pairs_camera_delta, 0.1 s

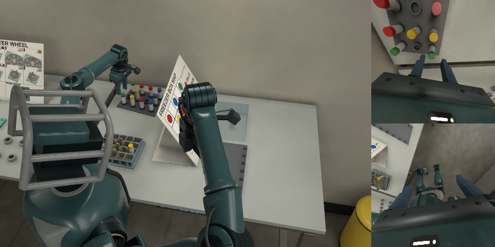R 33 99 888, 2 73 68, 47 59 -66, 110. L -305 -163 1694, -6 71 70, -49 59 -64, 39. Base. Camera 1122, -2 -73 -68

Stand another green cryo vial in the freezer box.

R: position x=+0 y=+0 z=+0 | L: position x=+0 y=-3 z=+3 rotation rx=+0.4 ry=-0.4 rz=+0.2 grip=-2 | base forward=+0 left=+0 turn_left=+0.0
